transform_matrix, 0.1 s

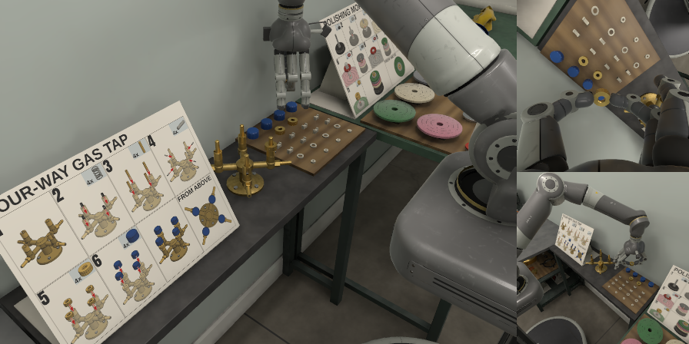R 631 -248 166, 0 2 -100, -69 72 1, 24, tips 0 -27 157, 30 95 176, 0 21 160, -30 100 174. Base. Camera 8 666 727, 49 -62 -61, -79 -62 0
matrix: -0.723 -0.691 -0.002 0.631 -0.691 0.723 0.016 -0.248 -0.010 0.012 -1.000 0.166; gripper: 0.024; thumb: 0.000 -0.027 0.157; index: 0.030 0.095 0.176; middle: 0.000 0.021 0.160; ring: -0.030 0.100 0.174
base: 0.000 0.000 0.000

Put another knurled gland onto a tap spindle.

matrix: -0.717 -0.697 -0.008 0.629 -0.697 0.717 0.016 -0.218 -0.005 0.017 -1.000 0.175; gripper: 0.009; thumb: 0.000 -0.022 0.155; middle: 0.000 0.013 0.157
